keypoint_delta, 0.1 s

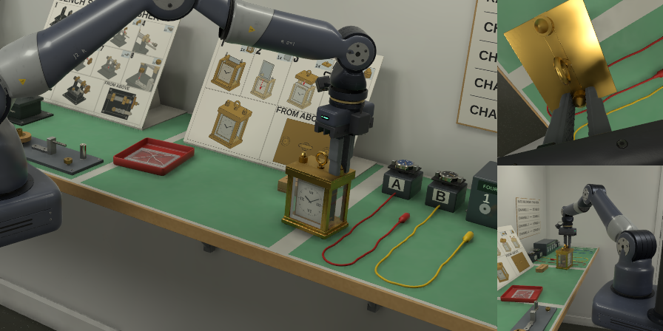R 204 561 1421, 0 100 0, 72 1 69, 16. Camera 697, 2 37 93, 100 -6 0

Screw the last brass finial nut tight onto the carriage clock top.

R499500502509500519495500481
